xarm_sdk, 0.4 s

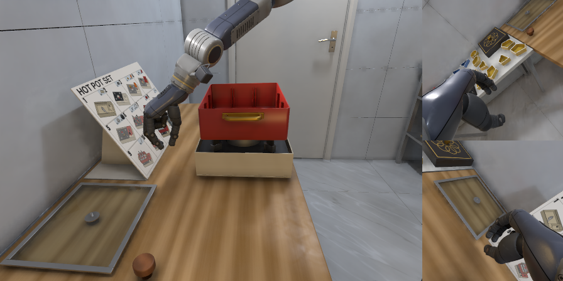R 632 -157 135, 0 0 -100, 97 26 0, 11, tips 15 34 125, 23 60 125, 6 60 125, -10 40 66, -21 39 59. L 401 419 206, 0 0 -100, -97 26 0, 50, tips 15 -14 125, 24 -79 126, 6 -79 125, -10 -40 66, -21 -39 59. Base. Camera 516 399 399, 1 -90 -43, -100 1 -5
right.set_servo_cartesian([631.7, -157.1, 134.8, -179.9, 0.2, 104.9])
right.set_gripper_position(102)
right.move_thumb(15.3, 33.8, 124.7)
right.move_index(23.5, 60.4, 125.2)
right.move_middle(6.5, 60.2, 125.4)
right.move_ring(-10.1, 40.1, 66.0)
right.move_little(-21.0, 39.1, 59.2)
left.set_servo_cartesian([401.0, 419.4, 205.7, 180.0, -0.3, -104.8])
left.set_gripper_position(441)
left.move_thumb(15.2, -14.2, 124.9)
left.move_index(23.7, -78.9, 125.9)
left.move_middle(6.3, -79.0, 125.5)
left.move_ring(-9.9, -40.0, 66.0)
left.move_little(-21.0, -39.4, 59.4)
base.move(0.0, 0.0, 0.0)

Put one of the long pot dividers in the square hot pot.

right.set_servo_cartesian([633.1, -162.3, 132.9, -179.9, -0.2, 104.8])
right.set_gripper_position(103)
right.move_thumb(15.3, 33.6, 124.7)
right.move_index(23.7, 60.3, 125.8)
right.move_middle(6.7, 60.0, 125.9)
right.move_ring(-10.1, 40.1, 66.2)
right.move_little(-21.5, 39.4, 58.8)
left.set_servo_cartesian([402.4, 414.7, 207.0, 180.1, 0.1, -104.8])
left.move_thumb(15.3, -14.0, 124.9)
left.move_index(23.6, -79.0, 125.9)
left.move_ring(-10.0, -40.1, 65.3)
left.move_little(-20.7, -39.5, 59.5)
base.move(17.1, -87.4, -5.7)
